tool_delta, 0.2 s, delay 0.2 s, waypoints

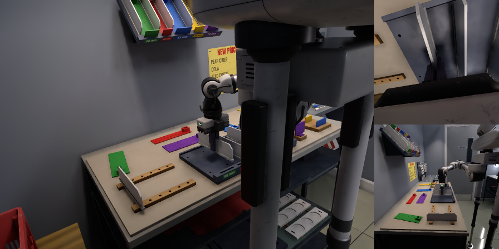R 65 411 823, 0 100 0, 84 0 55, 4. Base. Camera 484, -3 36 93, 100 9 0

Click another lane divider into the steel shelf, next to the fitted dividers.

R500497515501500500496 B500500500
